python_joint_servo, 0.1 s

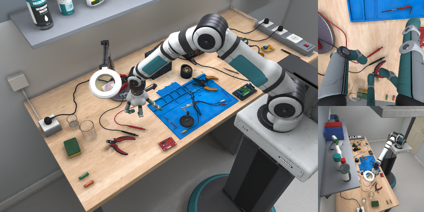R joints 59 51 89 -9 35 -86, 352 -536 1044, -3 -12 -99, 83 55 -9, 39, tips 0 -28 132, 108 -35 133, 16 23 132, -16 22 133, -113 -36 129. Torso joints 922. Camera 811 258 2098, -40 -53 -75, -80 60 -1
arm.servo_j([1.035, 0.889, 1.560, -0.155, 0.611, -1.498])
arm.gripper.move(0.039)
arm.move_thumb(0.000, -0.028, 0.132)
arm.move_index(0.108, -0.035, 0.133)
arm.move_middle(0.016, 0.023, 0.132)
arm.move_ring(-0.016, 0.022, 0.133)
arm.move_little(-0.113, -0.036, 0.129)
torso.move(0.922)

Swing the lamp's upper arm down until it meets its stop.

arm.servo_j([1.102, 0.814, 1.597, -0.163, 0.610, -1.699])
arm.move_index(0.112, -0.036, 0.130)
arm.move_middle(0.016, 0.022, 0.132)
arm.move_ring(-0.017, 0.022, 0.133)
arm.move_little(-0.113, -0.036, 0.130)
